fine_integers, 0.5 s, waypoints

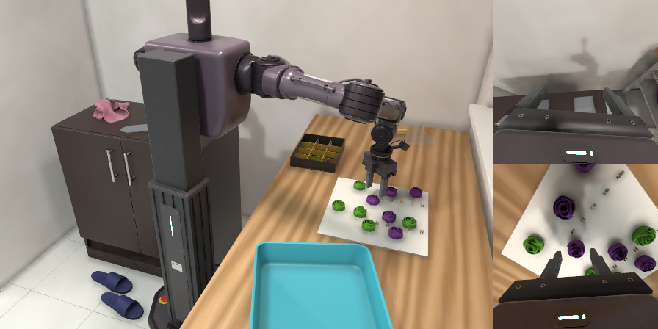R 266 -530 65, 0 0 -100, -57 -82 0, 54. L 571 344 234, 73 18 -66, 8 -98 -18, 110. Base. Camera -956 -776 809, 75 46 -48, 51 -86 -2
26575,-53017,6521,29971,-9377,0,5449,57064,34433,23358,-26948,27,-11888,11000,0,0,0

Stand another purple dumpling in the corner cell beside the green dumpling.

26589,-53027,4684,29973,-9377,2,5449,57058,34442,23361,-26949,26,-11888,11000,2,4,0
